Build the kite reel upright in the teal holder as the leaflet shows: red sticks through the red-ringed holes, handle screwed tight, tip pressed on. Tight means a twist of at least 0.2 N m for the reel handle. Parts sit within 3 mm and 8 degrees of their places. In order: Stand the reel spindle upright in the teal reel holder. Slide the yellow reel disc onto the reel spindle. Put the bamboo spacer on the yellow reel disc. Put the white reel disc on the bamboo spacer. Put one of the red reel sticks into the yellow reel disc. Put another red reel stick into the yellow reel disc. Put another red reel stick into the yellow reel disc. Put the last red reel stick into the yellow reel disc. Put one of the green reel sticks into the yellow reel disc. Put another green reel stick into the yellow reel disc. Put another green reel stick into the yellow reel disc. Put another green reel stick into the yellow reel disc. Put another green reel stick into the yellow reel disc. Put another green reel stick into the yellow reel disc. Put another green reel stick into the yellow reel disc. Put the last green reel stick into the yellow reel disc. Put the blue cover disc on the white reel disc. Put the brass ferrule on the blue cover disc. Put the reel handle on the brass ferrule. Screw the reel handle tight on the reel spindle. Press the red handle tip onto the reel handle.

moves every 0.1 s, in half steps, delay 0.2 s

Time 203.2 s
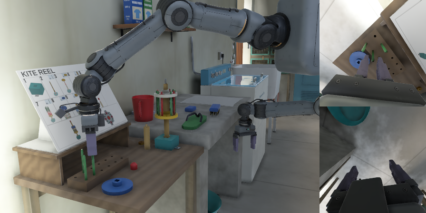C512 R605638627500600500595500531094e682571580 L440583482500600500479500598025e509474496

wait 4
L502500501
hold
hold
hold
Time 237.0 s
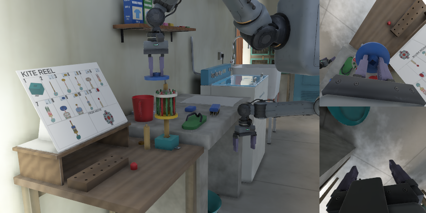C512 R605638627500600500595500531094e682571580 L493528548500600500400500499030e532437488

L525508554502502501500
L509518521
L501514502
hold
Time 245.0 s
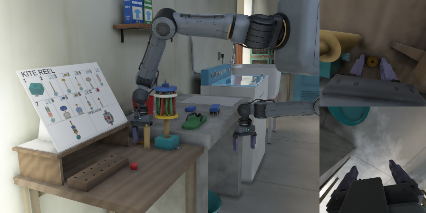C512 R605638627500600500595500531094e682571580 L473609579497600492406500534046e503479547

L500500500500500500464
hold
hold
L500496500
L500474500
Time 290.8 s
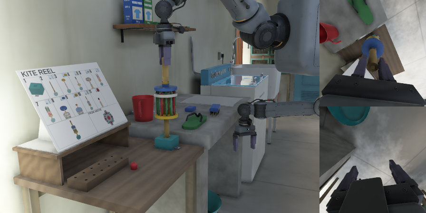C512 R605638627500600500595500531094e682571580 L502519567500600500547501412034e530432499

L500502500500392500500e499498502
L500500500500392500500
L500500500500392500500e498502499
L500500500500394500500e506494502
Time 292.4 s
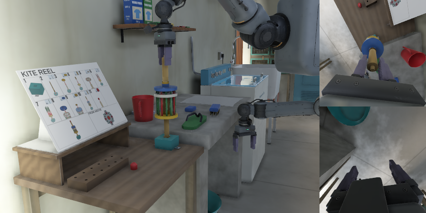C512 R605638627500600500595500531094e682571580 L502520567499600500441500581034e528435498

L500500500502392501500e504494499
L500500500500392500500
L500500500501392498500e494508498
L500500500502394501500e506494500
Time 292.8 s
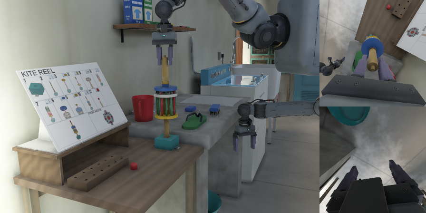C512 R605638627500600500595500531094e682571580 L502519567499600500401499512034e529435498

L500498500500400500500
L500500500500438500500
hold
L500500500500498500500
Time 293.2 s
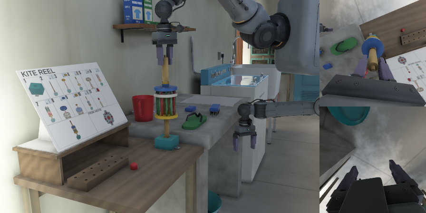C512 R605638627500600500595500531094e682571580 L502519567500600500419500441034e528435498

L500500500500500500493
hold
hold
L500500500500500500493
L500500500500500500493
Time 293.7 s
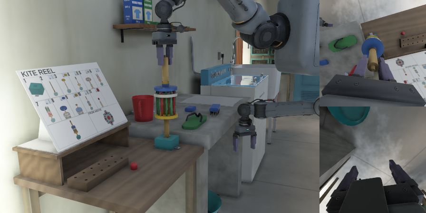C512 R605638627500600500595500531094e682571580 L502519567499600500421500438032e528436498

hold
L500500500500508500500
L500500500500544500493e512488503
L500500500500584500500
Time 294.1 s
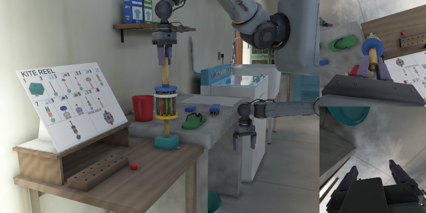C512 R605638627500600500595500531094e682571580 L502519567499600500421500438025e528436498

L502500499500602500500
L502500501500606500500
L500500500498606499500e498500501
L500500500498606499500
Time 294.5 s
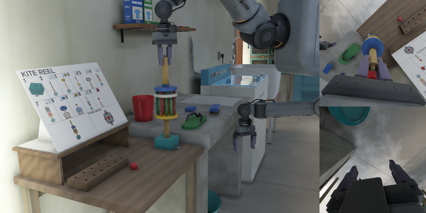C512 R605638627500600500595500531094e682571580 L502519567500600500401500487025e530433498

L500500500500606500500
L500500500500606500500e496504499
L500500500499606502500
L498500499499606502500e504496501
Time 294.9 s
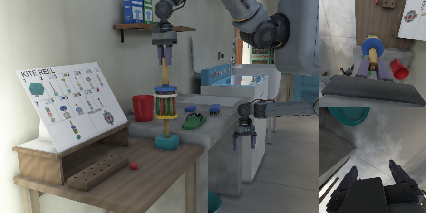C512 R605638627500600500595500531094e682571580 L502520567500600500422500563025e531432499

L498500499500606500500e496506499
L500500500499606502500
L500500500499606502500e504496501
L498500499500606500500e495506497
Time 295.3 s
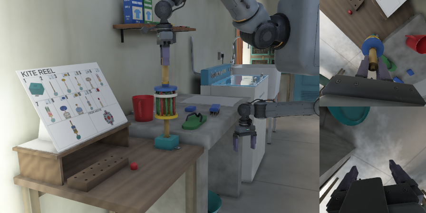C512 R605638627500600500595500531094e682571580 L502520567500600500491500600025e530433499

L498500499500606500500
L500500500500606500500
L500500500499606502500e499502498
L500500500499606502500
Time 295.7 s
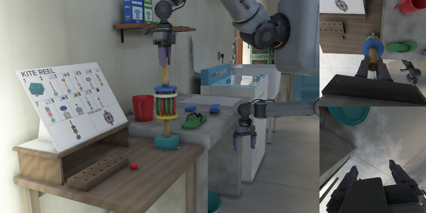C512 R605638627500600500595500531094e682571580 L502520567500600500566500575025e530433499

L500500500500606500500
L500502500500606500500e497506497
L500502500500606500500
L499502502500606500500e502496501
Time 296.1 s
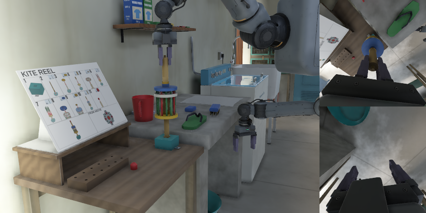C512 R605638627500600500595500531094e682571580 L502520567500600500599500515025e531431499

L500502500500606500500e495506497
L500502500500608500500
L500502500500608500500e506494502
L500500500500600500500
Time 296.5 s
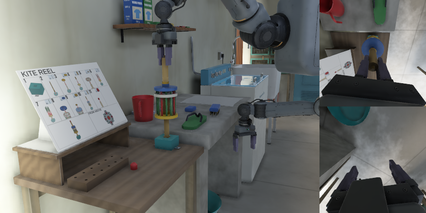C512 R605638627500600500595500531094e682571580 L502520567500600500573500432025e530432499

L502500501500564500500
L502500501500524500500
hold
hold
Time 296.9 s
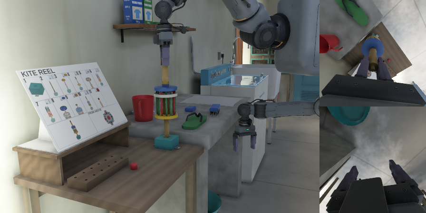C512 R605638627500600500595500531094e682571580 L502520567500600500516500401025e532431500

L500500500500502500513
hold
hold
hold
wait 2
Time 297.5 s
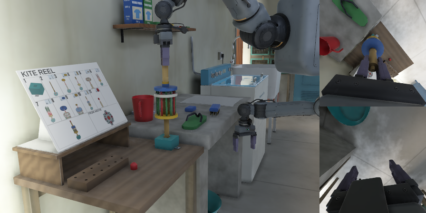C512 R605638627500600500595500531094e682571580 L502520567500600500514500401030e532431500

L500496500
L500472500
L499446498
L499440481500494500500
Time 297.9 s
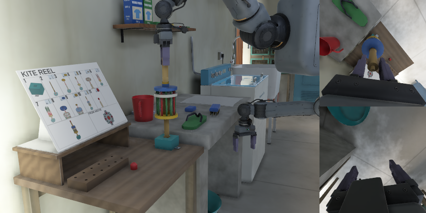C512 R605638627500600500595500531094e682571580 L502519567500600500514500401038e532430500

L500450463500484500500
L499476435500474500500
L493502417500468500500
L486532420500468500500
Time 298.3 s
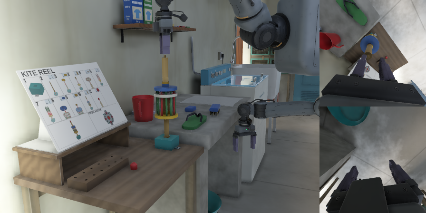C512 R605638627500600500595500531094e682571580 L502507561500600500522500402038e539426497

L479554432500472500500
L473572447498474499500
L468586456498476499500
L466592458500478500500
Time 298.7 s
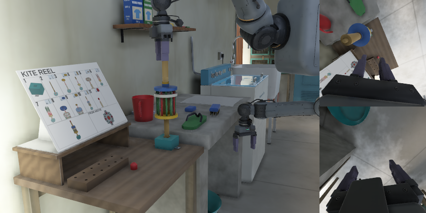C512 R605638627500600500595500531094e682571580 L499516545500600501544501410038e543431485

L466592458499478502500
L466590458499478502500
L465590460499478502500
L465592460499478502500
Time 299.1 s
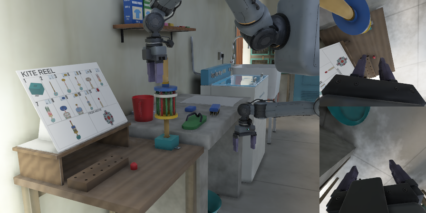C512 R605638627500600500595500531094e682571580 L491536535500600500559500419038e537439481

L465592460500478500497
L465592460500478500500
L465590460499478502497
L466590458499476502500
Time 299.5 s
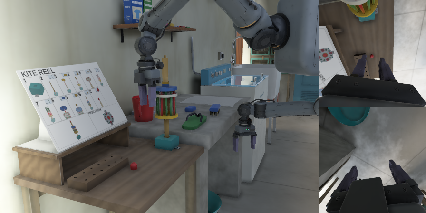C512 R605638627500600500595500531094e682571580 L484556526501600500572499430038e530447481

L464590457499476502500e468550504
L465590460499478502500
L467590460501480502500
L470590465500482500500
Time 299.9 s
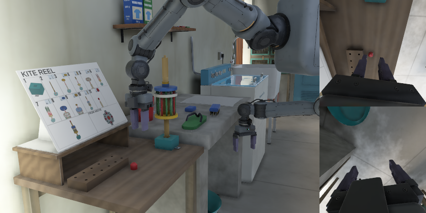C512 R605638627500600500595500531094e682571580 L476577517500600500583500444035e523457482

L476584473500484500500
L487566486
L495544495
L500524500
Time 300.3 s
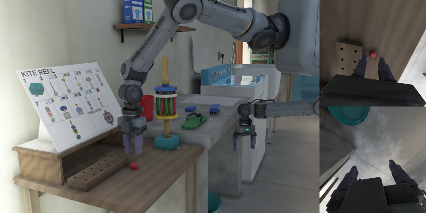C512 R605638627500600500595500531094e682571580 L470596510501600500589499455035e515469486

hold
hold
hold
hold
hold
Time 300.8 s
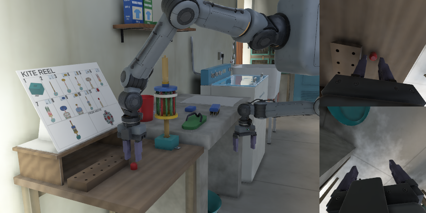C512 R605638627500600500595500531094e682571580 L470600510500600500589500455035e513472488

L500498500
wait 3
L500506500
L500514500
L500524500
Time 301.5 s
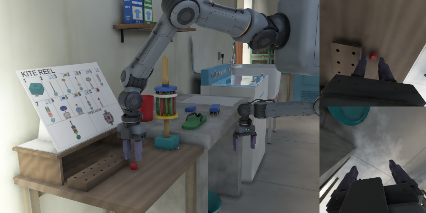C512 R605638627500600500595500531094e682571580 L470600510500600500589500455035e513472488

L500532500e492522506
L502534501e492524506
L500528500
L500516500
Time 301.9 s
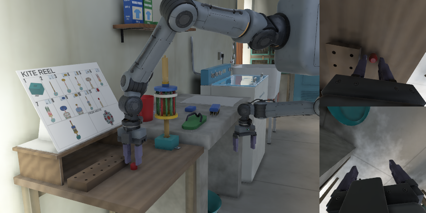C512 R605638627500600500595500531094e682571580 L470605510500600500589500455035e512475489

hold
L501500498500498500500
L501500498500498500465
hold
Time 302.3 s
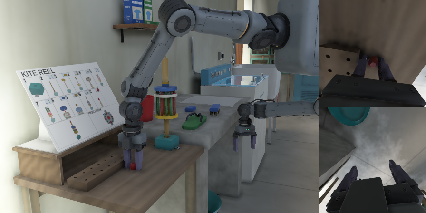C512 R605638627500600500595500531094e682571580 L470609510500600500589500455035e511478491

hold
hold
hold
hold
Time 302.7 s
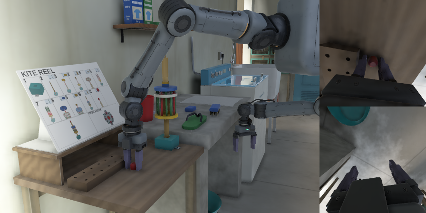C512 R605638627500600500595500531094e682571580 L470609510500600500590500456032e511478491

L500496500
L500484500
L500468500
L501454504
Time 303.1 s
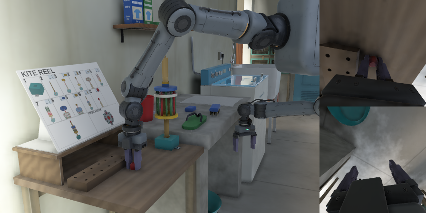C512 R605638627500600500595500531094e682571580 L470609510500600500590500456024e511478491

L508442510
L516426527
L522414541e527458476
L527408547e530460475
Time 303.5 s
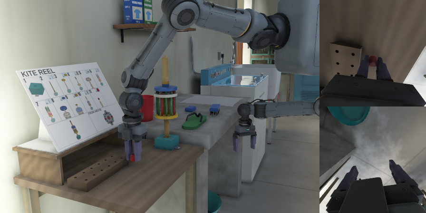C512 R605638627500600500595500531094e682571580 L471599511500600500590500456024e514471487

L527406547e528462481
L525406546e524466488
L526406548e523468490
L526406548e521470491
